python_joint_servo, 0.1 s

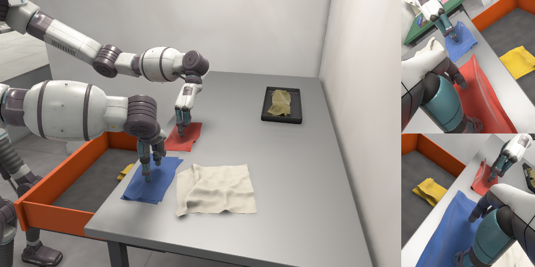R joints 88 31 -77 55 111 -72 -78, 837 -184 894, 0 -1 -100, -4 100 -1, 45, tips 22 13 153, 22 103 155, 8 54 93. L joints 72 17 -34 56 72 -86 -70, 848 120 894, 0 1 -100, -5 100 1, 45, tips 21 -13 153, 22 -103 155, 8 -55 92. Torso joints 515. Base. Camera 1188 -982 1435, -22 87 -44, 97 24 0
right.servo_j([1.537, 0.548, -1.350, 0.954, 1.937, -1.251, -1.361])
right.gripper.move(0.045)
right.move_thumb(0.022, 0.013, 0.153)
right.move_index(0.022, 0.103, 0.155)
right.move_middle(0.008, 0.054, 0.093)
left.servo_j([1.253, 0.305, -0.596, 0.974, 1.252, -1.506, -1.215])
left.gripper.move(0.045)
left.move_thumb(0.021, -0.013, 0.153)
left.move_index(0.022, -0.103, 0.155)
left.move_middle(0.008, -0.055, 0.092)
torso.move(0.515)
base.move(0.000, 0.000, 0.000)

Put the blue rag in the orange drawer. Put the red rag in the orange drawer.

right.servo_j([1.528, 0.544, -1.348, 0.946, 1.934, -1.247, -1.369])
right.move_middle(0.009, 0.054, 0.093)
left.servo_j([1.250, 0.301, -0.597, 0.962, 1.249, -1.496, -1.227])
left.move_thumb(0.021, -0.014, 0.153)
left.move_index(0.022, -0.102, 0.155)
